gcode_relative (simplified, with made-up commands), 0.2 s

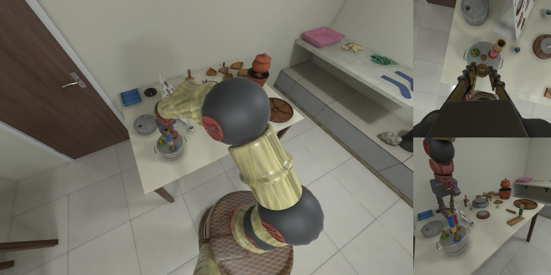R 554 364 1126, 29 20 -93, 57 -82 0, 30. Camera 46 189 1825, 53 -6 -85, -11 -99 0

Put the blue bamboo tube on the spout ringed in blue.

G91 G1 X-0.4 Y2.0 Z-7.2 A0.0 B0.0 C0.0 S0.7
